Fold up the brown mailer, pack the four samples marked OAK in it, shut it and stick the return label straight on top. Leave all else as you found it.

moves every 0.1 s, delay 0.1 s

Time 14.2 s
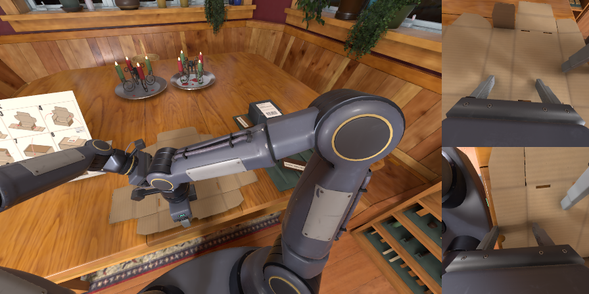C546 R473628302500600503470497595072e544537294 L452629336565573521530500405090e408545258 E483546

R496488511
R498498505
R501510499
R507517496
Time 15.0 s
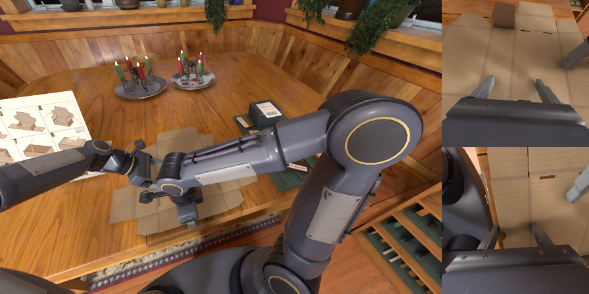C546 R478631302499600505471495595070e548537292 L452629335565573521530500405090e408545257 E483546

R508500509
R503496507
R500490505
R499486505
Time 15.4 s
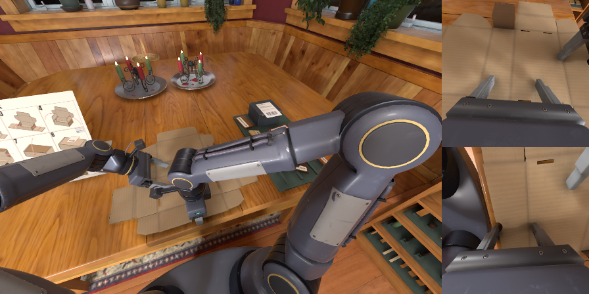C546 R482631305498600504471496596071e551537291 L452629336565573521530500405090e408545258 E483546

R498483506
R498481509
R496479512
R495481517
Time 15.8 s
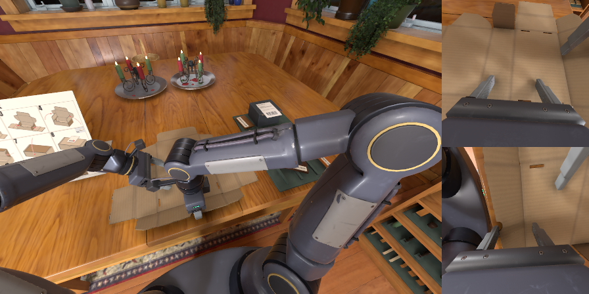C546 R481624307499600504471495595071e553537290 L452629336565573521531500405090e408545258 E483546

R493486520500500502500
R492494524496500509500
R491502527492500517500
R492509526489500520500
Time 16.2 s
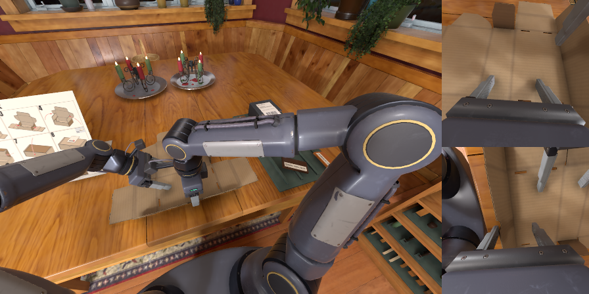C546 R478618315493600501471497596071e554537291 L452630336565573521531500405090e408545258 E483546

R493513523486500520500
R495515518483501518500
R497516514484502514500
R498516508489502508500
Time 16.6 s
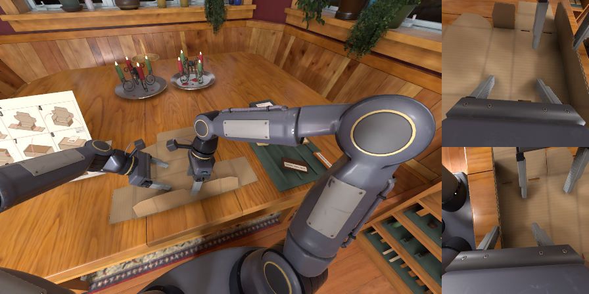C546 R476623323466592480471510595071e557540297 L452630336565573521531500405090e408545258 E483546

R499515503495501502500
R500514500498500500500
R500513501
R500511501
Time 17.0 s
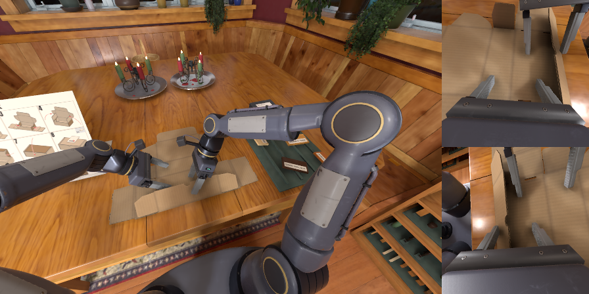C546 R475628325460586468471521593072e557543304 L452630336565573521531500405090e408545258 E483546

hold
hold
R500510501
hold
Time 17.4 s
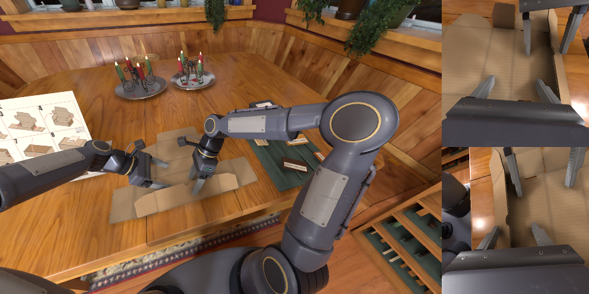C546 R475628325460586468471521593071e557543304 L452630336565573521531500405090e408545258 E483546

hold
hold
hold
hold
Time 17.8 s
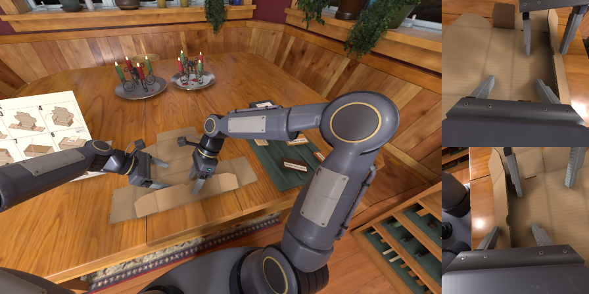C546 R475628325459586468471521593071e557543304 L452630336565573521531500405090e408545258 E483546

L492493496500491501460
R500510501 L481477495501478499460
L472472496503467498460
L466480495502460498500
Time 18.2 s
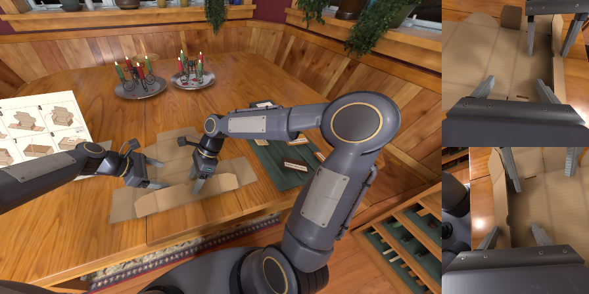C546 R475628325459586468471521593071e557543304 L448625334561573531545500411090e410542249 E483546

L468490496498461499460
L473495498494466500460
R500510501503500500500 L478499499490471501460
R500511501505500500500 L482502500487476501460
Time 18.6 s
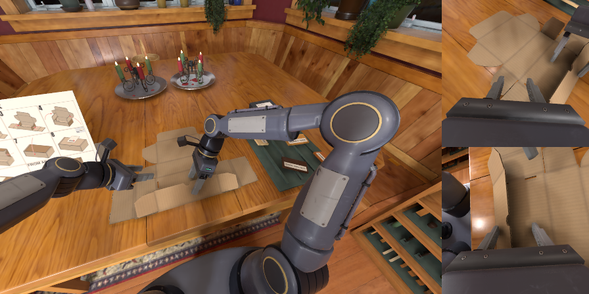C546 R475628325459586468471521593071e557543304 L434619333536573558586498449042e417538231 E483546

R500511501506500500500 L484503503485478501473
R500512501506500501500 L485505503481478502500
L484509504474476502500
L482512506469473503500
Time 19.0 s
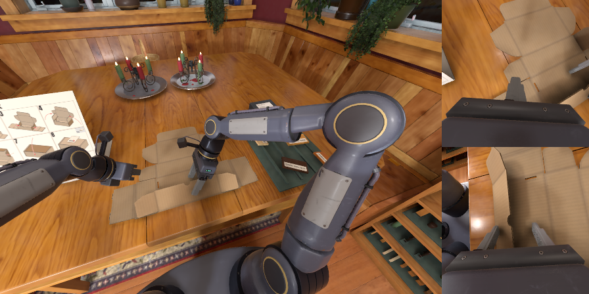C546 R475628325459586471471517594072e558543303 L427621333515586548598492483000e416538234 E483546

L481514507466472503500
L484513505468475502500
L491508502481485501500
L498503500494495501500
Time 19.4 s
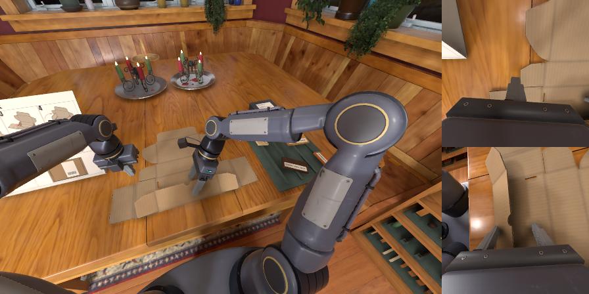C546 R475628325458586471471517594072e558543303 L419626336501600506597498525000e416541259 E483546

L500500499
hold
hold
L501508500
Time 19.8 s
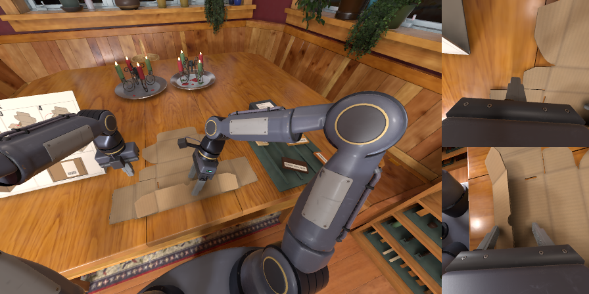C546 R475628325458586472471517594072e558543303 L419627336500600500596500529000e416542262 E483546

L502515500500499500500
L502514500
L502509501
L506504502
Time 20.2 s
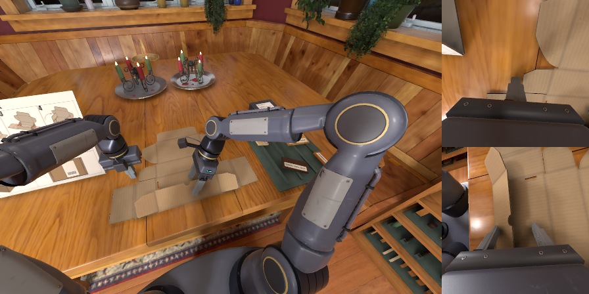C546 R475628325458586472471517594072e558543303 L419631336500600500595500530000e416543264 E483546

L510502503
L510499503
L506495501
L506488501501500496500
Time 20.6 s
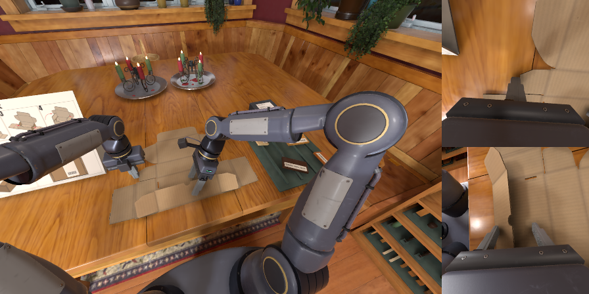C546 R475628325458586472471517594072e558543303 L421632337499600500595501531000e417543265 E483546

L508483502502500492500
L511480503504500489500
L515480504505501486516
L519484505504501488500
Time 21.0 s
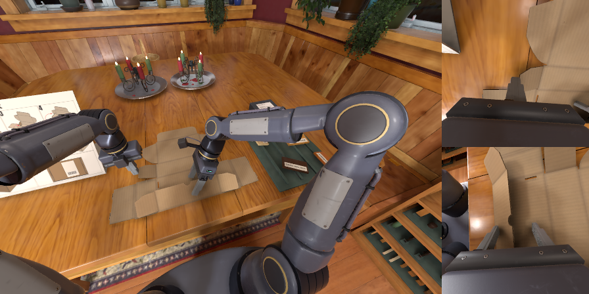C546 R476628325458586472471517594071e558543302 L423625337508600503595491531000e416542262 E483546

L522490506502500493535
L522497507500500500500
L520501507498500506539
L517506505497500509500
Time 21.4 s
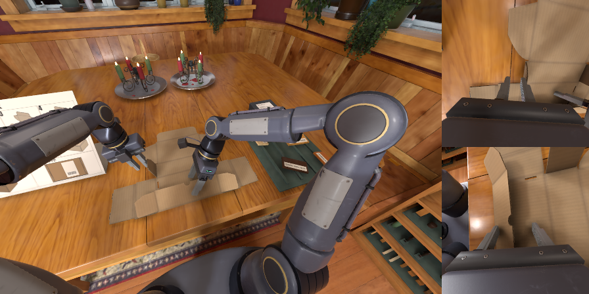C546 R475628325458586472471517594071e558543303 L431621340518598506593481530029e416542261 E483546

L514510504497500510500
L513513504497501509500
L511514503498501507500
L507513502499500504500
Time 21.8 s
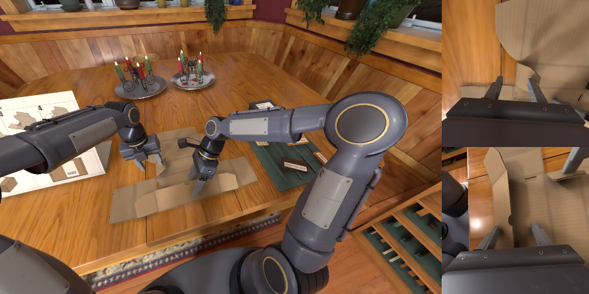C546 R475628325458586472471517594071e558543303 L438625342504600501595496530054e421543268 E483546

L504511501
L502510501
L501508500
L501506500
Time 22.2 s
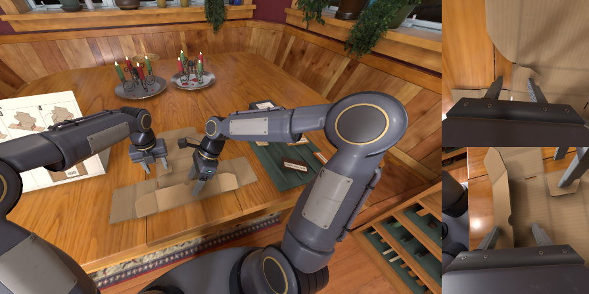C546 R475628325458586472471517594071e558543302 L440630343500600500595500531053e423544271 E483546

hold
hold
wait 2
L501503500
L503493500
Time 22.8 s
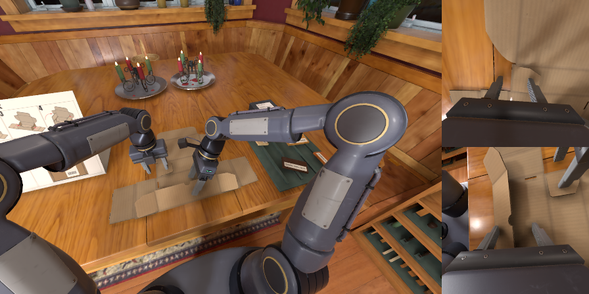C546 R475628325458586472471517594071e558543303 L440630343501600501595499531053e423544271 E483546

L505481501
L505471502
L502470501497500499487
L492487500484500495500
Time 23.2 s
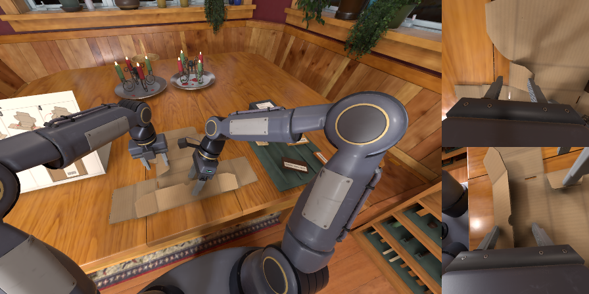C546 R475628325458586472471517594071e558543302 L442622343500600500595499530054e424543270 E483546

L485506501470500491466
L487519503464500489500
L494523504465500489460
L498516502478500493469
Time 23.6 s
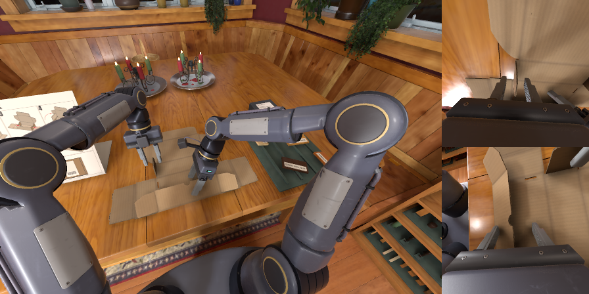C546 R475628325458586472471517594071e558543302 L438622344512593464595500531031e423555288 E483546

hold
L500500499499500499500
hold
hold
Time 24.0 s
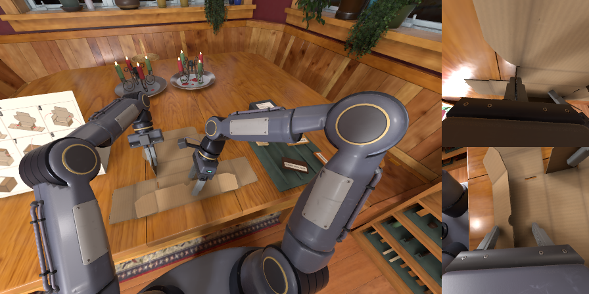C546 R475628325458586472471517594071e558543302 L437626345518583447595499531002e424565298 E483546

L501498497507500502500
L502495495515500505500
L503492492524500508500
L504491490530500510500
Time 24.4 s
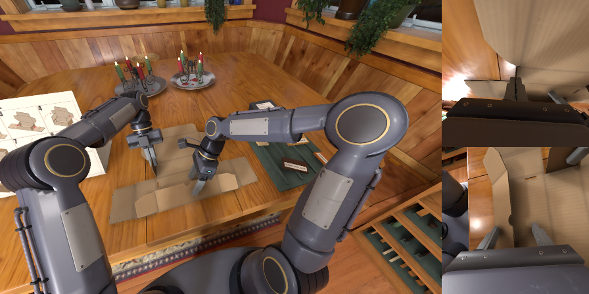C546 R475628325458586472471517594071e558543302 L438625344514590458595499531002e423558292 E483546

L504491487535500512500
L505492484536500512500
L505494482536500512500
R501508500504500499500 L505497482536500512500
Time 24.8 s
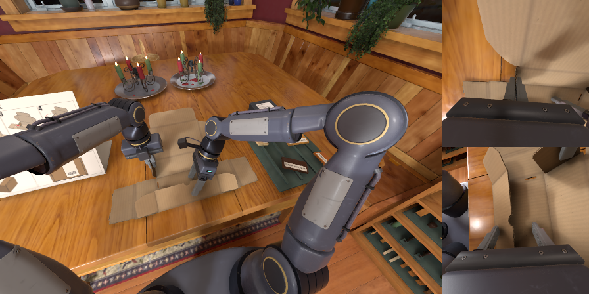C546 R475628325458586472471517594071e558543303 L439621340497599510595500532002e423540261 E483546

R505498494508500498500 L505500483530501510500
R509485487512499497500 L504503485524501508500
R511473484513498497485 L504506486522500508500
R519469487511498496500 L504509487521500508500
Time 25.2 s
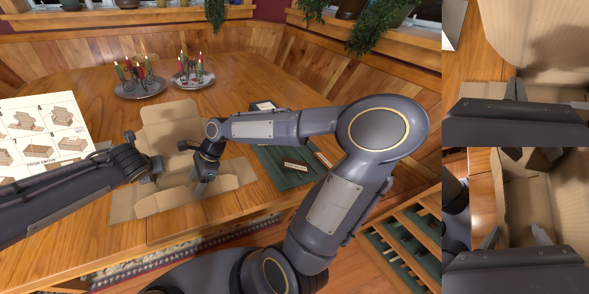C546 R477625322460589479470510595070e560540296 L441619334482580557595500531002e422536237 E483546

R528470492507499494500 L504512487519500507500
R536473493504500494500 L504515488515500505500
R546479490502500495500 L503516490510501504500
R553488487501500496500 L503515494504501502500
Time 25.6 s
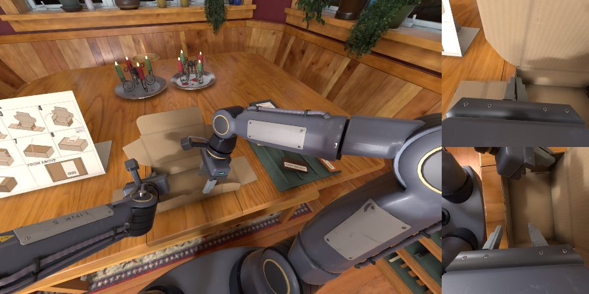C546 R489613318467594489469500595056e568537278 L442620329474554580595500531002e423536237 E483546

R554495485
R550506484
R539522487
R527527491
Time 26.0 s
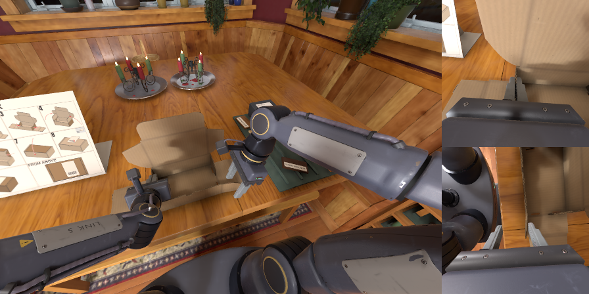C546 R512611312470595491469499595056e575539256 L442621329473548583595500531002e424535240 E483546

R512515496
L502513497498501499500
hold
hold
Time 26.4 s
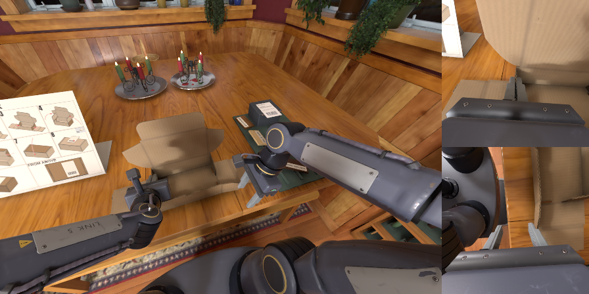C546 R519618309470595490469500595056e575540251 L443621329473548583595500531002e424535239 E483546

R499512504 L500511498
R498523509500499500500 L499509499
R494518518
R488507526
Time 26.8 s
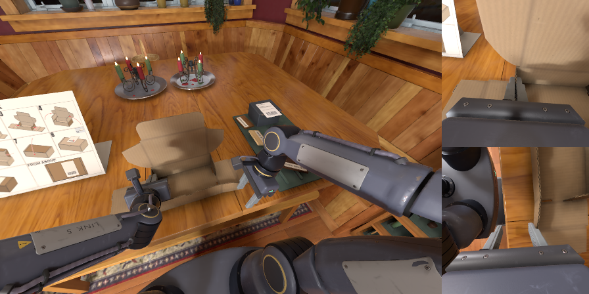C546 R518623311470595490468500595056e574539255 L442620329473548583595500531002e423535239 E483546

R482501526
R477500520
R473500511
R469500504
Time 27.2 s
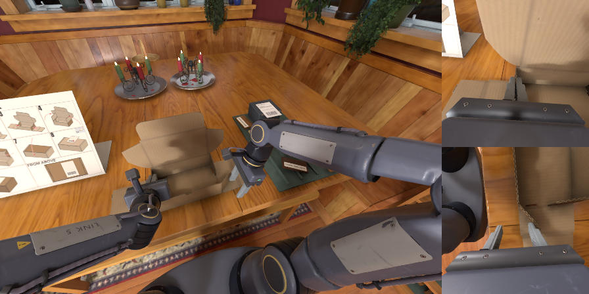C546 R511624321471595490468501595056e571537270 L442621328473548583595500531002e423535239 E483546

R471500498
R474500494
R483500491
R492500489500500500460
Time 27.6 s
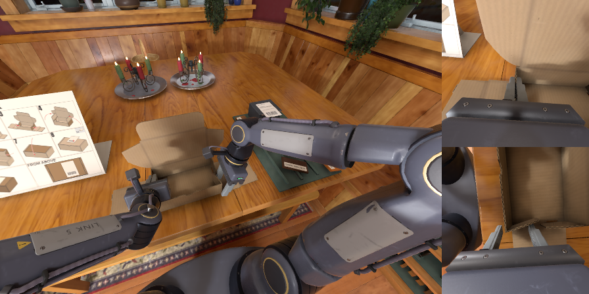C546 R499625321471595490468500595056e568537278 L442621328473548583595500531002e423535239 E483546

R497500493500500500460
R499500497500500500460
R500500499500500500460
R500500500500500500467
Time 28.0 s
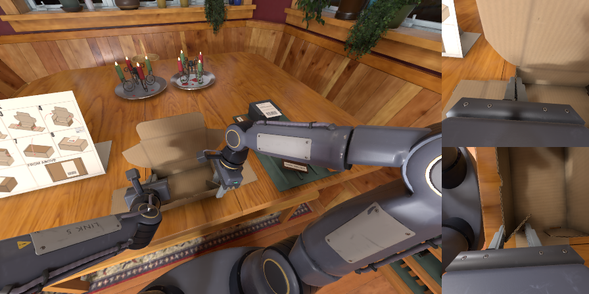C546 R497625318471595490468500595033e568537277 L442621329473548583595500531002e423535239 E483546

hold
hold
hold
hold
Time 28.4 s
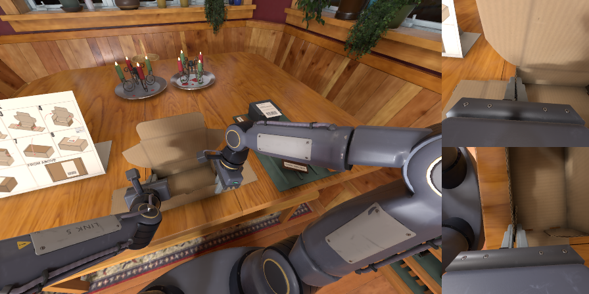C546 R497625319471595490469500595005e568537277 L442621329473548583595500531002e423535239 E483546

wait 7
R500500499499499500521
hold
hold
hold
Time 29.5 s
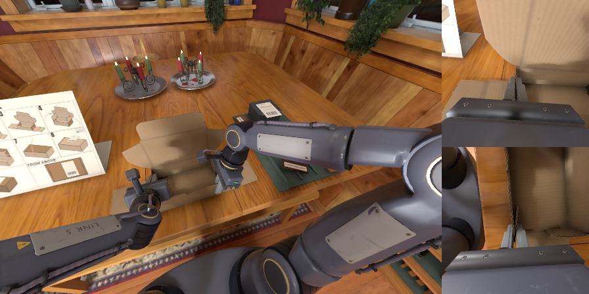C546 R497625318471595490469500595015e568537277 L442621329473548583595500531002e423535239 E483546

hold
hold
R500496501500500500514
R502473503500502500500
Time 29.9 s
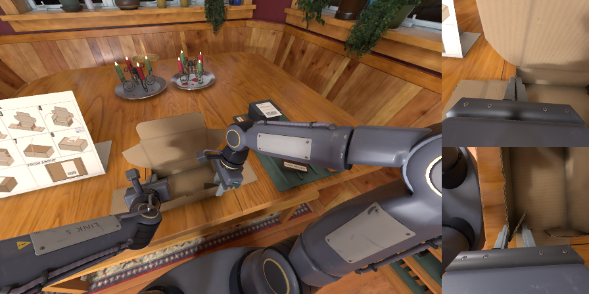C546 R497624318471595490468501595033e568537277 L442621329473548583595500531002e423535239 E483546

R507451507500507500460
R518459516500522501500
R529482525500537502500
R535495530500545502500
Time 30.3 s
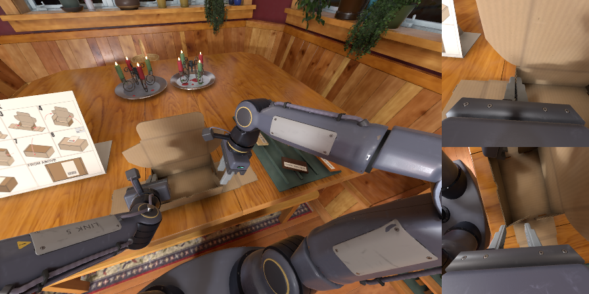C546 R503609324468595497492500600040e571538270 L442621329473548583595500531002e423535239 E483546

R534502530499545500500
R534508533497545496500
R534513537493544493500
R532516541488541490500
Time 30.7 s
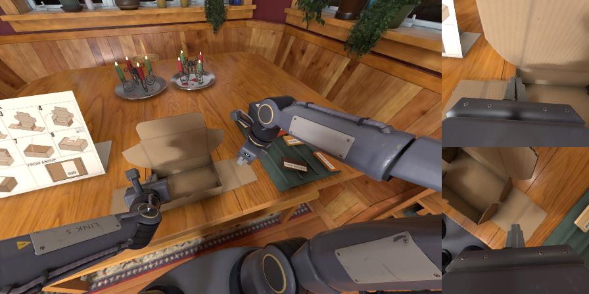C546 R518611338475596515557502582000e572538263 L442621329473548583595500531002e423535239 E483546

R531521542486540487500
R527532537487535488500
R520538527490525491500
R511526515494514495500
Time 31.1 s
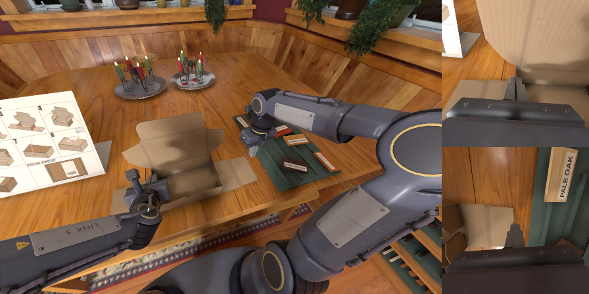C546 R531622354497600503592502539000e567538284 L442621328473548583595500531002e423535239 E483546

R503509505
hold
hold
hold
hold
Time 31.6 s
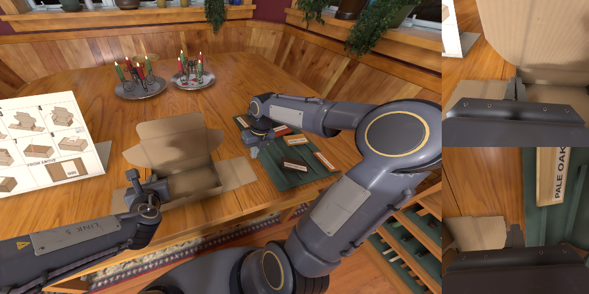C546 R533627357499600500595501531000e566540292 L442621328473548583595500531002e423535239 E483546

R498499499
hold
hold
hold
R498507500
